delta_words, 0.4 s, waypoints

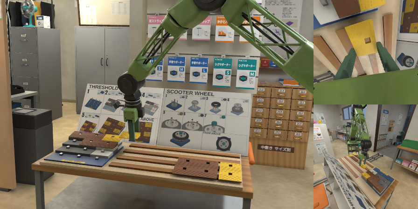R -84 381 1285, 5 98 20, 22 -21 95, 56. Base. Camera 478, 1 19 98, 100 -3 0

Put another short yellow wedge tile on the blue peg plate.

R left 147 away 27 tipaway 0 close 10
